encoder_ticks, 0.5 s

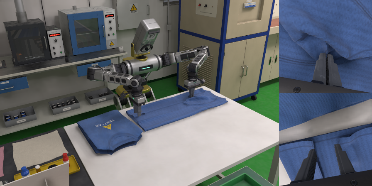R joints 119 51 -114 95 -73 87 -50, 465 -272 62, 0 0 -100, -100 1 0, 36. L joints 113 48 -109 110 -76 84 -119, 412 195 31, 0 0 -100, 3 -100 0, 2. Torso joints 236. Base. Camera 1686 -907 854, -79 43 -43, 49 87 -3
3396,2626,748,3127,1221,3039,1482,36,3339,2593,805,3305,1184,2999,690,2,236,0,0,2048

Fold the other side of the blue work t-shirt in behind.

3396,2626,748,3127,1221,3039,1482,36,3357,2636,810,3350,1189,3017,694,4,236,0,0,2048
